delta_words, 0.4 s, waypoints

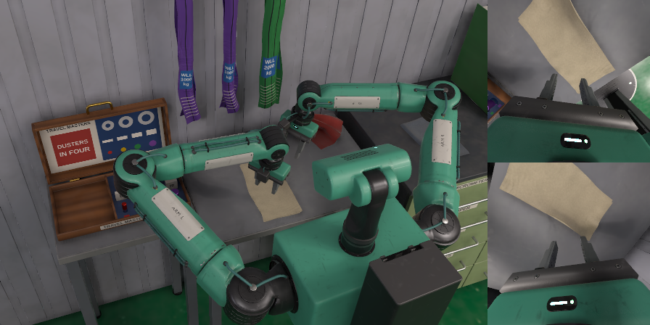R 178 1193 1270, -19 98 -7, -85 -13 52, 47. L 102 1197 1122, -2 98 18, 85 11 -51, 46. Base. Camera 1282, 2 70 71, 100 -3 0

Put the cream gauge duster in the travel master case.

R left 7 down 16 near 41 tipnear 7 cw 25 L left 26 down 15 away 30 tipnear 1 cw 26 tipright 7 B500500500
